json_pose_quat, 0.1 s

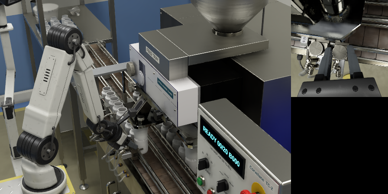R 449 161 74, 67 18 -72, 25 -97 0, 27. Camera -10 -1203 1045, 31 82 -48, 93 -37 -4
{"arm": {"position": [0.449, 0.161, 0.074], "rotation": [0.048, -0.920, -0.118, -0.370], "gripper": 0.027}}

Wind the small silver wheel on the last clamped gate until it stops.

{"arm": {"position": [0.451, 0.162, 0.074], "rotation": [0.076, -0.908, -0.189, -0.366], "gripper": 0.000}}
